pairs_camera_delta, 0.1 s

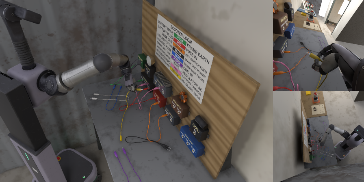R 1 -1 1303, 48 72 50, -16 63 -76, 2, tips 15 28 90, 16 47 91, 5 38 53, -8 36 47. Base. Camera 1062, 0 -76 -65

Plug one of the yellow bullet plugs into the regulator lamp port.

position x=+28 y=-41 z=+35 rotation rx=+0.0 ry=-14.2 rz=-11.9 grip=-2 thumb thumb_x=+1 thumb_y=+5 thumb_z=-2 index index_x=+1 index_y=-5 index_z=-2 middle middle_x=+0 middle_y=+0 middle_z=+0 ring ring_x=+0 ring_y=+0 ring_z=+0 | base forward=+0 left=+0 turn_left=+0.0
